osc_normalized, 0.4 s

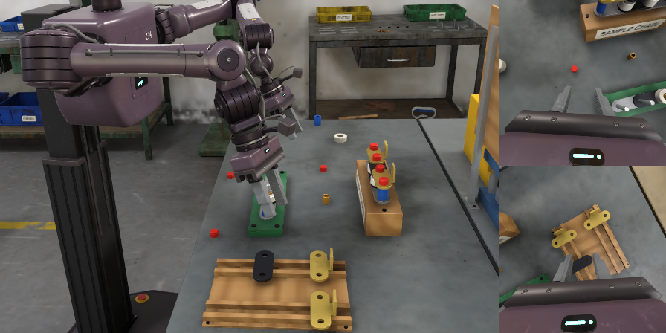R 555 -368 183, 33 -8 -94, -24 -97 -1, 39. L 488 171 123, 47 -6 -88, -13 -99 0, 44. Base. Camera 769 -1267 684, -25 87 -41, 96 26 -4

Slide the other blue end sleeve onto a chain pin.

[0.000, 0.002, 0.001, 0.000, 0.000, 0.000, 0.29, 0.006, 0.593, -0.015, -0.003, 0.012, 0.307, 0.19, 0.000, 0.000, 0.000]
